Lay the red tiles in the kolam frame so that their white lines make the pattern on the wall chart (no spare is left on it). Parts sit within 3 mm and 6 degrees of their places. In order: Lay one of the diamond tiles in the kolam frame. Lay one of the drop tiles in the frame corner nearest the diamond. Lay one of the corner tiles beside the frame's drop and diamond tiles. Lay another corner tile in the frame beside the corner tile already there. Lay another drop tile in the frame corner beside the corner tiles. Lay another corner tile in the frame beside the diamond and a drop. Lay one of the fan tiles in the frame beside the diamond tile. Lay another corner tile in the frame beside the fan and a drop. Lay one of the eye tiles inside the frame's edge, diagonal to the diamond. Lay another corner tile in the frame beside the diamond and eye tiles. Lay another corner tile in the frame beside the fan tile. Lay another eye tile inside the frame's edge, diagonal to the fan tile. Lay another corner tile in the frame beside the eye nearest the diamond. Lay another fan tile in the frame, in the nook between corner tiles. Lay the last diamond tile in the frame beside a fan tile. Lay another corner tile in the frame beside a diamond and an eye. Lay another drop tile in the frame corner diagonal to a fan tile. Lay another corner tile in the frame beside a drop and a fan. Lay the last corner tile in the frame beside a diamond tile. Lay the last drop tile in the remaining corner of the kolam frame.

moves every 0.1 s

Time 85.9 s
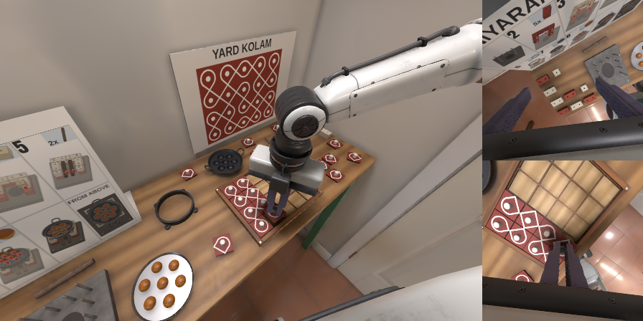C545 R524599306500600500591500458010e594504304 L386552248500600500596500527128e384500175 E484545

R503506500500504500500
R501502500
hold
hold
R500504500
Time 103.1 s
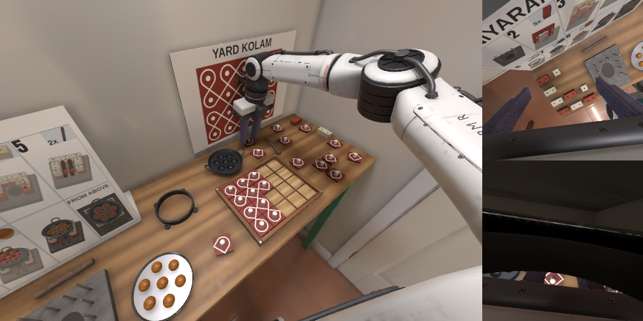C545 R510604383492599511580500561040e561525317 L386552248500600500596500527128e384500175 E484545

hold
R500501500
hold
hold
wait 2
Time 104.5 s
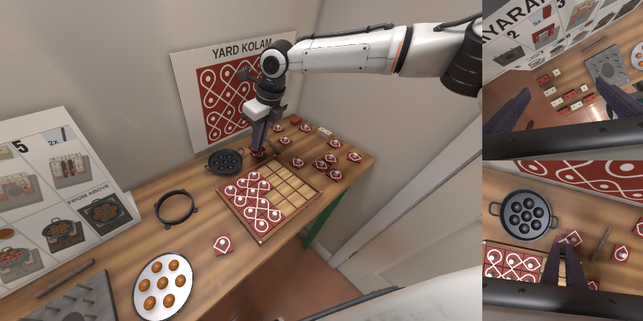C545 R517593358491599512574499567010e584512312 L386552248500600500596500527128e384500175 E484545

R514501450498497500500e531493487
R514501450499497500500e529495486
R513501450499497500500e527496486
R513503451498497500500e524498487
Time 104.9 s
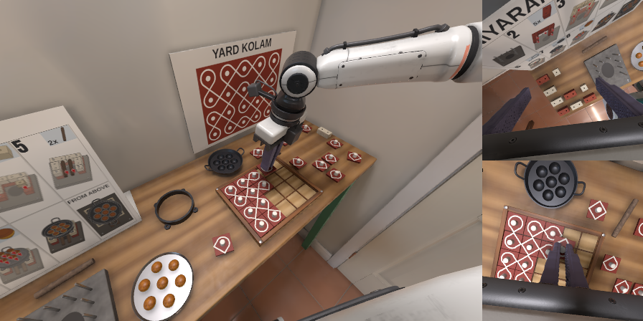C545 R523593337490599511571499571010e597510305 L386552248500600500596500527128e384500175 E484545

R512506456498496499500
R510510462499496499500
R507514474
R504515486499498500500
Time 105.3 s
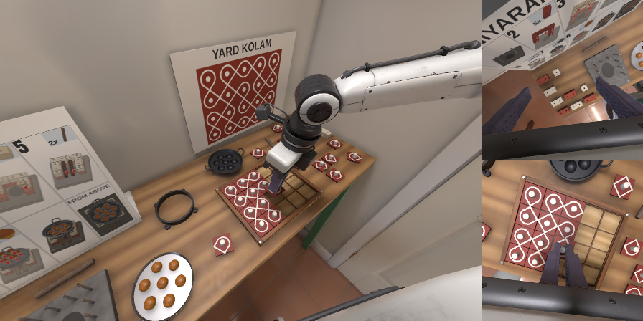C545 R526598323490599510568499574010e604511302 L386552248500600500596500527128e384500175 E484545

R502509494
R500503498
hold
hold
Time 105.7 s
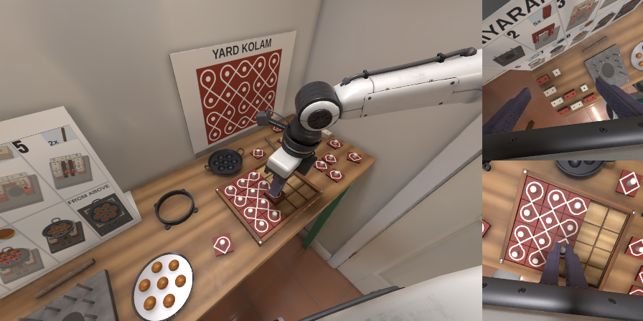C545 R527599322490599509567500574010e604512302 L386552248500600500596500527128e384500175 E484545

R500504500
R500508500
R500509500
R500507501
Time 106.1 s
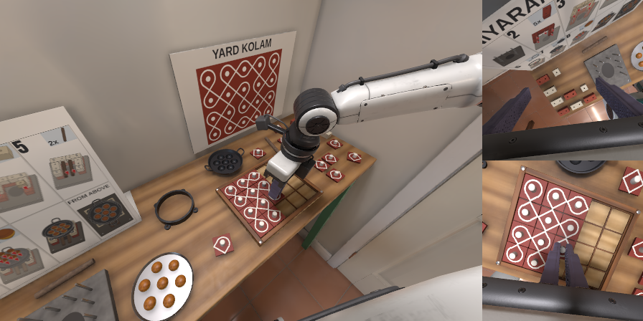C545 R527603322490599509567500574010e604513302 L386552248500600500596500527128e384500175 E484545

R500504500
hold
hold
R501501500500500500530
hold
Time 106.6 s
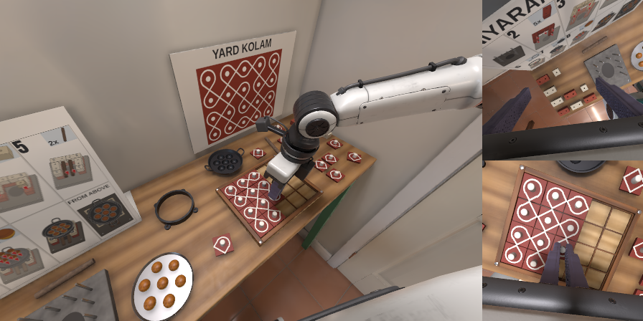C545 R527603322490599510567500574010e604514303 L386552248500600500596500527128e384500175 E484545

hold
hold
hold
hold
R500498500500501500500
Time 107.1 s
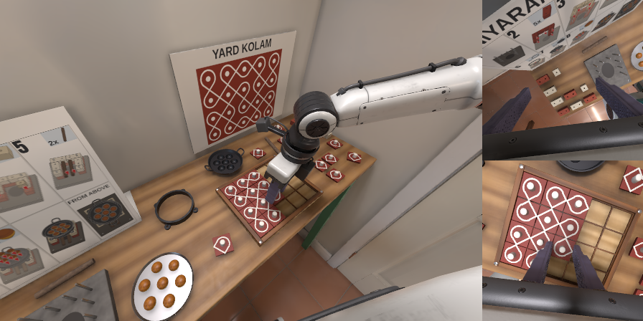C545 R527603322490599509567500574040e604514303 L386552248500600500596500527128e384500175 E484545

R502491501500502500500
R506483503499503500500e506491493
R518482507499507499500
R529486512498511498500
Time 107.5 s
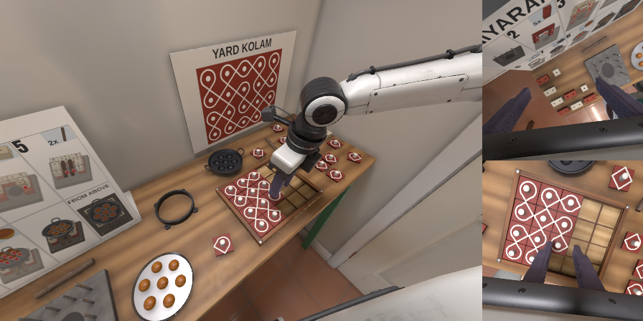C545 R529598323490599509570500572040e607511300 L386552248500600500596500527128e384500175 E484545

R537492515497512498500
R540496516498513498500
R540499516498513498500
R540500516498513498500e516505485
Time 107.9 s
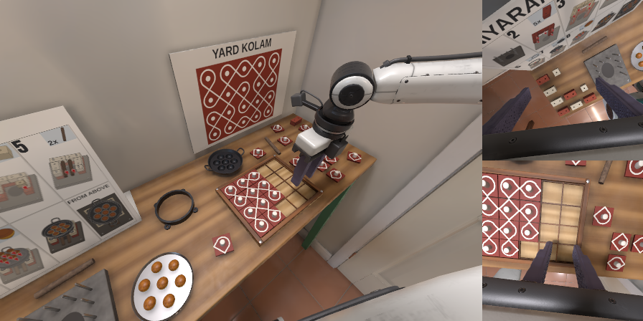C545 R547595330495600507584501555040e617515292 L386552248500600500596500527128e384500175 E484545

R540500516497513498500e513505487
R540501516497513498500e513514489
R540503516498513498500
R540505516498513498500
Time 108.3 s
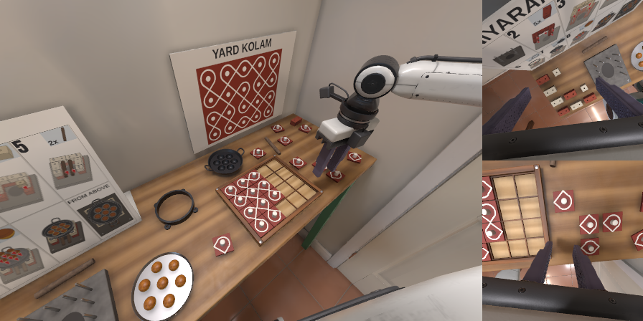C545 R565596337498600503593501537040e623520286 L386552248500600500596500527128e384500175 E484545

R536509515497512498500
R529515512498511498500
R518518507499507499500
R508517503500504499500
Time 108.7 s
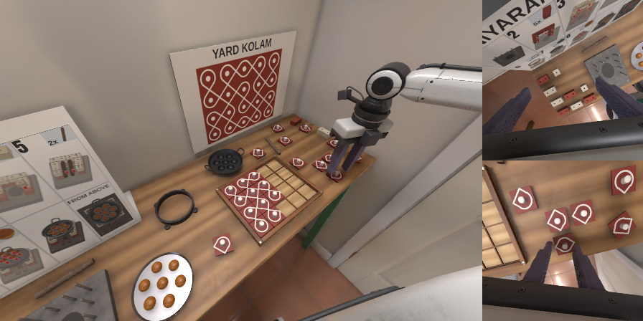C545 R578601342500600500597500522040e625523285 L386552248500600500596500527128e384500175 E484545

R502510502
R500503501500500500500
hold
hold
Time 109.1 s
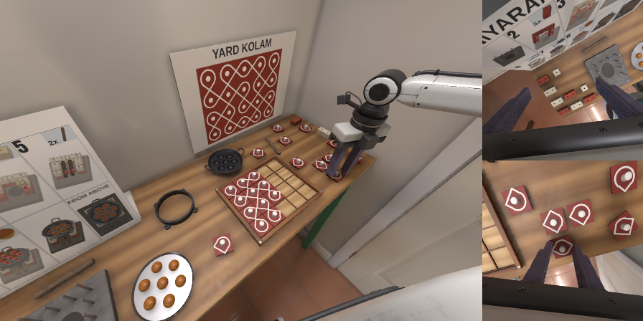C545 R578604343500600500598500521040e625523285 L386552248500600500596500527128e384500175 E484545

R499502500500500500460
R499504500
R500504500
hold
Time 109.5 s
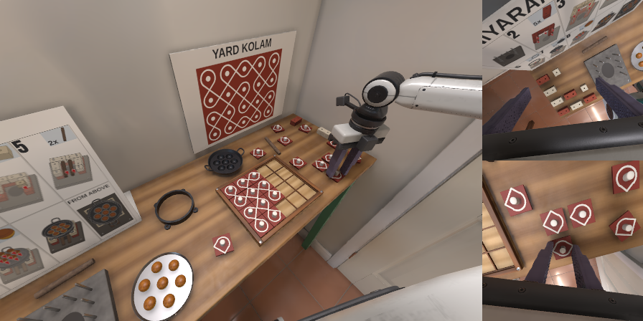C545 R578605343500600500598500521037e625524286 L386552248500600500596500527128e384500175 E484545

hold
hold
hold
hold
R498489499
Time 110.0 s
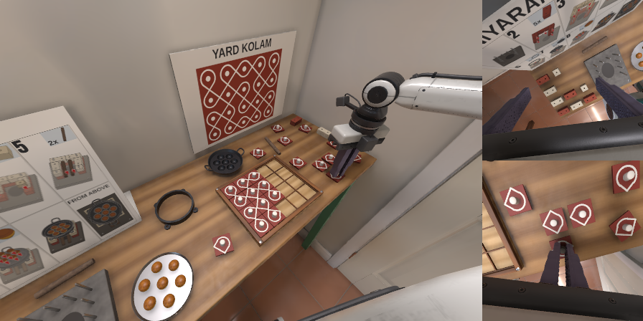C545 R578605343500600500598500521010e625524285 L386552248500600500596500527128e384500175 E484545

R495479497
R486475490
R475477483e497488501
R465484478
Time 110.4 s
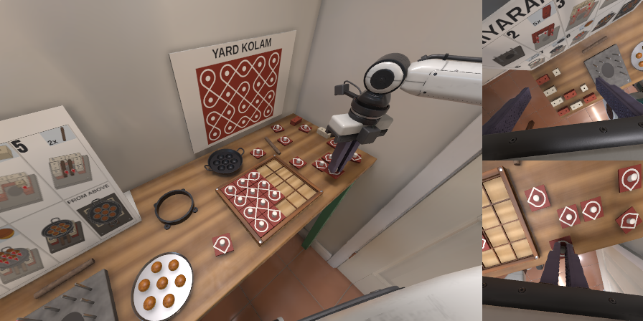C545 R572596339500600500598500521010e624521285 L386552248500600500596500527128e384500175 E484545

R459491473
R457497471
R456500471
R455501471e480487518
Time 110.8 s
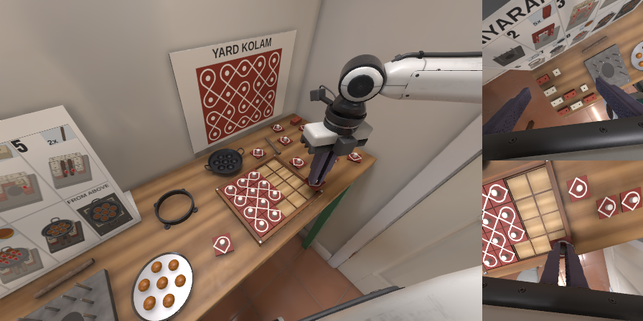C545 R551593325501600500598499521010e619516291 L386551248500600500596500527128e384500175 E484545

R457502471
R462505474
R468510479
R478513486
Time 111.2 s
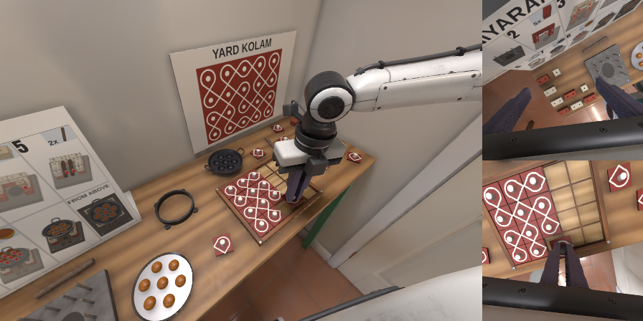C545 R535597314501600500598499521010e608512299 L386552248500600500596500527128e384500175 E484545

R488514492
R495509497
hold
hold
hold
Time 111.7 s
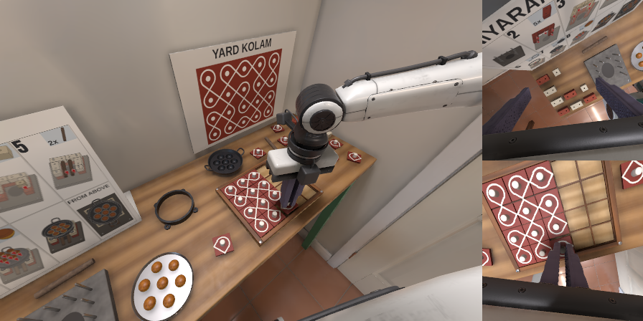C545 R533600313500600500598500521010e605513302 L386552248500600500596500527128e384500175 E484545

hold
R500504500
R500508500
R500509500
R500508500e498499501
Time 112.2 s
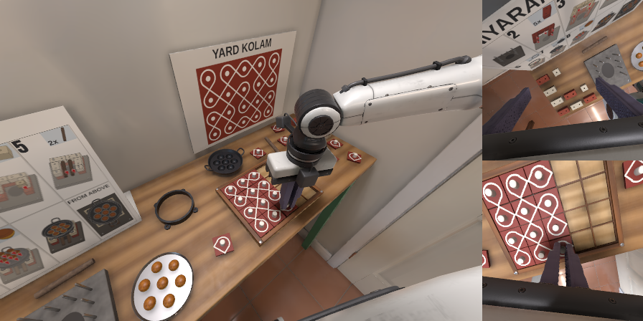C545 R533602313500600500598500521010e605514302 L386552248500600500596500527128e384500175 E484545

hold
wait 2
R500501500500500500530
hold
hold
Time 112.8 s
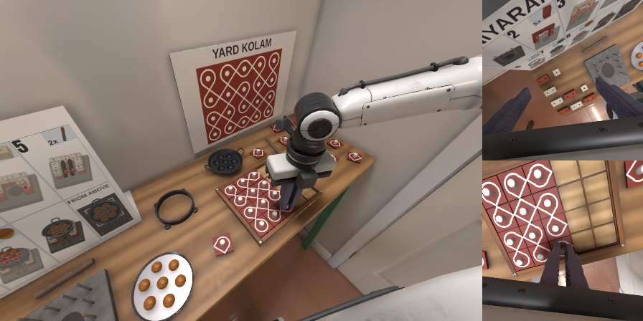C545 R533603313500600500598500521010e604514302 L386552248500600500596500527128e384500175 E484545

hold
hold
hold
R500498500
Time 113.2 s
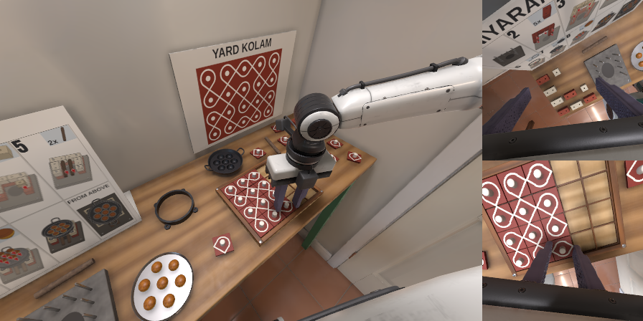C545 R533604313500600500598500521040e604514302 L386552248500600500596500527128e384500175 E484545

R498491499
R494483496500501500500
R483482490500502500500
R472486484500502500500
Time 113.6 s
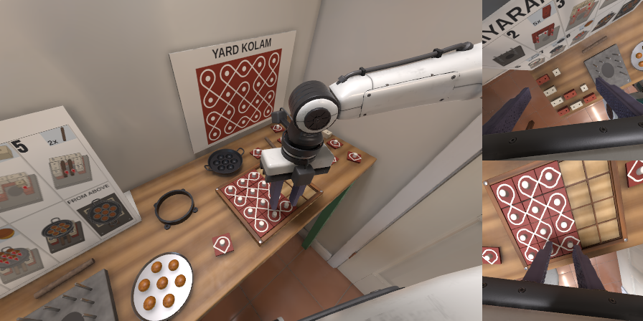C545 R528597310500600500598500519040e602511303 L386552248500600500596500527128e383500175 E484545

R465491480500502500500
R462495478e459487514
R461499477500501500500
R461500477500502500500
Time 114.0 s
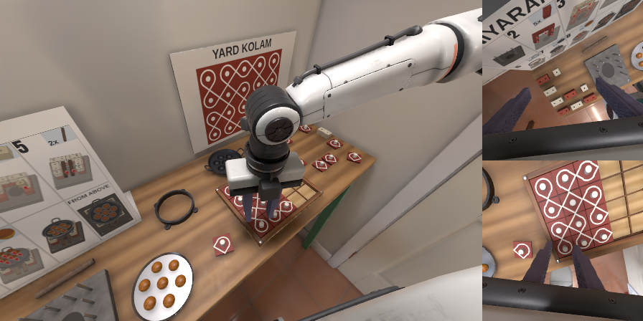C545 R512596301501600501599499517040e585506309 L386552248500600500596500527128e384500175 E484545

R461502477499502501500
R462505478499502501500
R466510481e459501504
R472515484500501501500e463501501
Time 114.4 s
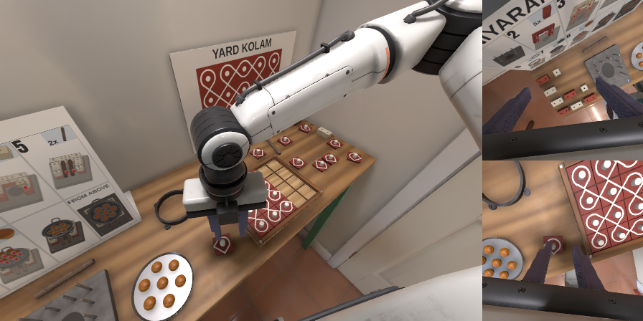C545 R496599291501600500599499514040e565505312 L386552248500600500596500527128e384500175 E484545

R483517490500501501500e477506502
R493516496500502501500
R499510499
hold
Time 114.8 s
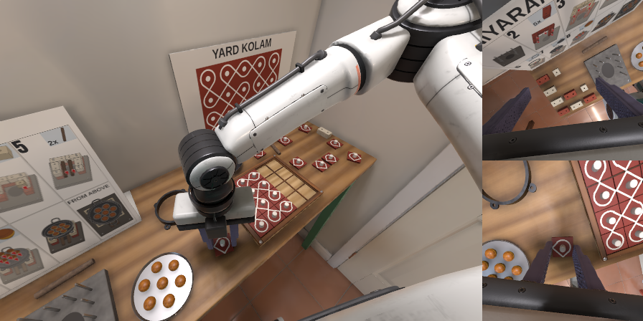C545 R493604290500600500599500512040e558508313 L386552248500600500596500527128e384500175 E484545

hold
R500500500
R500501500500500500460
R500503500
R500504500
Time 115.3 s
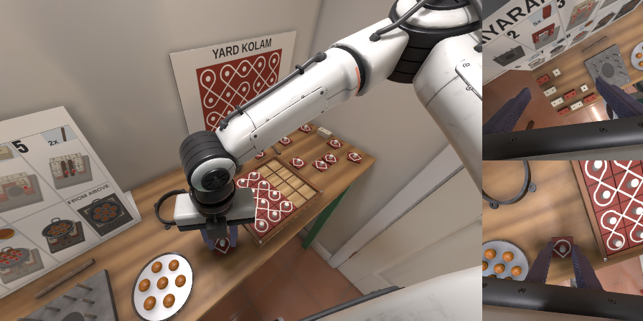C545 R493605290500600500599500512026e558508313 L386552248500600500596500527128e384500175 E484545

R500503500
hold
hold
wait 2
R501491502500498500500
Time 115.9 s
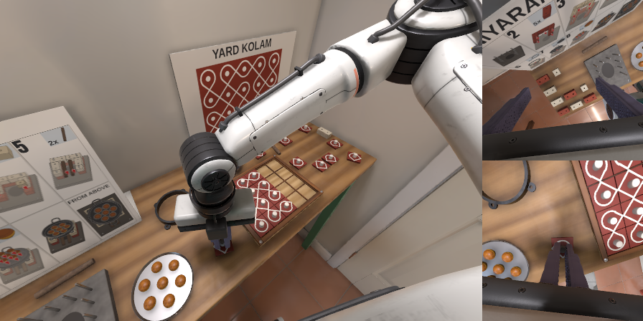C545 R493605290500600500599500513010e558508313 L386552248500600500596500527128e384500175 E484545

R502480505500496500500
R507475514500495500500
R513476525500494500500
R519483536500494500500
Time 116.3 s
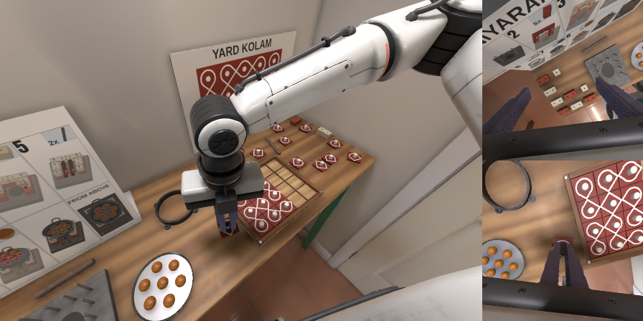C545 R497595298499600500598501521010e566505312 L386552248500600500596500527128e384500175 E484545

R522490543500494500500
R524497545500494499500e529505498
R524499546501494499500e524505497
R524500546501493500500e522507497
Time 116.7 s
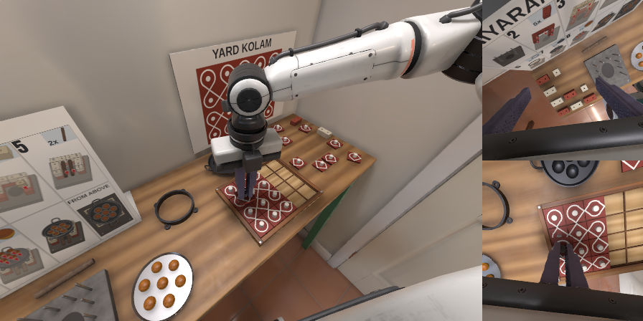C545 R507593318500600500595500530010e579508311 L386552248500600500596500527128e384500175 E484545

R524500546501493500500
R524501546501494500500
R523502545501494499500
R521505540501493499500
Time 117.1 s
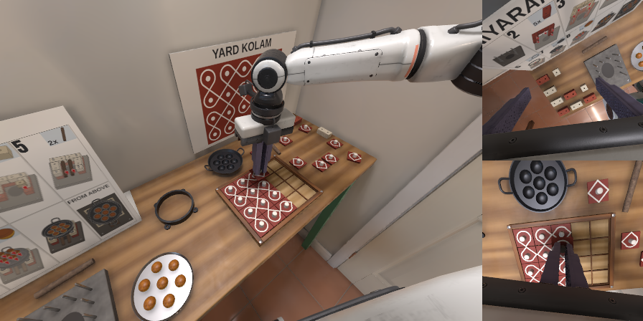C545 R517593335500600500593500538010e586512311 L386552248500600500596500527128e384500175 E484545

R517510533501494500500
R512513522501496500500
R507514512500497500500
R502508506
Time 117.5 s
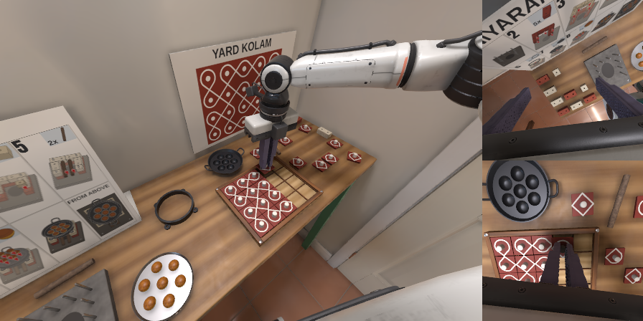C545 R523599346500600499589500545010e588517311 L386552248500600500596500527128e384500175 E484545

R500503502e498497500
R499500500501500500500e497495500
Re499499500
hold
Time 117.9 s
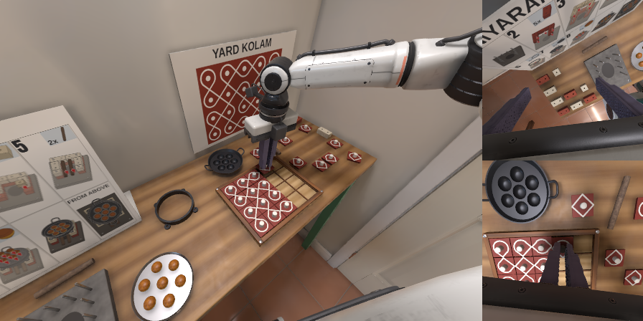C545 R522599346500600500589500545010e587516311 L386551248500600500596500527128e384500175 E484545

hold
R501504499
R501508499
R500509500
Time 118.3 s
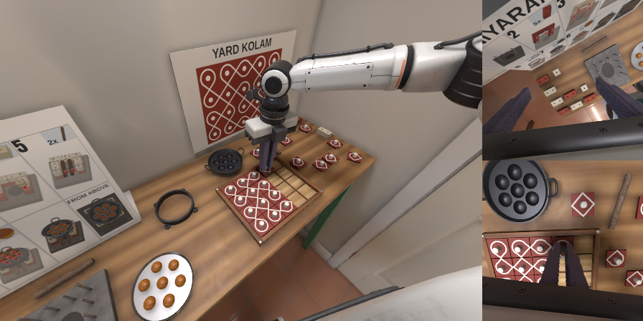C545 R523601346500600500589500545010e587517312 L386551248500600500596500527128e384500175 E484545

R500508500
hold
R500501500
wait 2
R500500500500499500530
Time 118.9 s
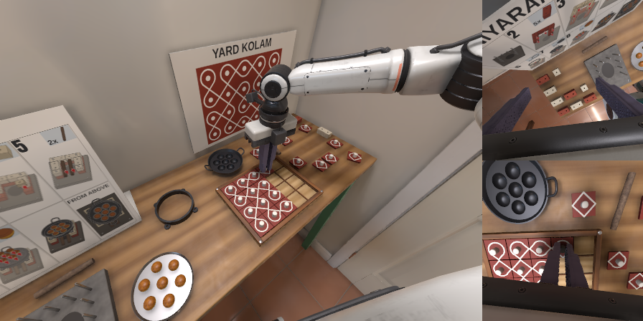C545 R522603346500600500589500545010e587518312 L386551248500600500596500527128e384500175 E484545

hold
R500500500500500500500
hold
hold
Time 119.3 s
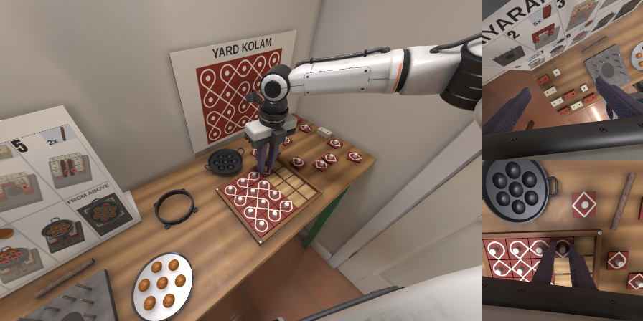C545 R523603346500600500589500545036e587518312 L386551248500600500596500527128e384500175 E484545

hold
R501495500500501500500
R504487501500502500500
R513482503500505500500
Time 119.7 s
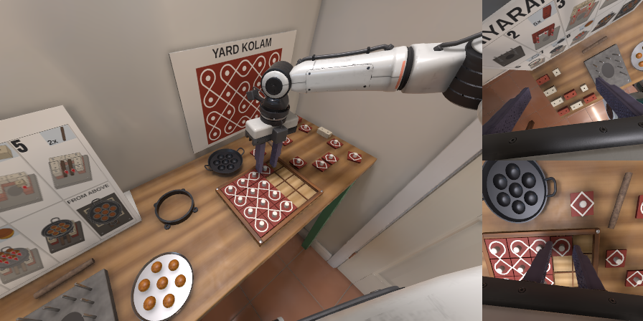C545 R523600346500600500590500544040e588517311 L386551248500600500596500527128e384500175 E484545

R527484506500509500500
R538489508500512500500e526496488
R544494509500512500500e528498486
R546498510499512500500e528502485
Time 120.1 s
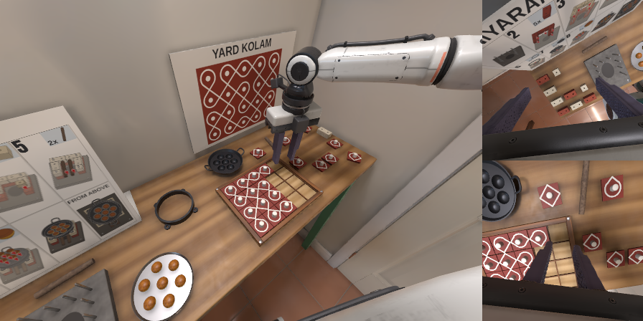C545 R538595349500600500596500529040e599515306 L386552248500600500596500527128e384500175 E484545

R547500511500512500500e526503485
R547500511500512499500
R546499510500512499500
R547500510500512499500
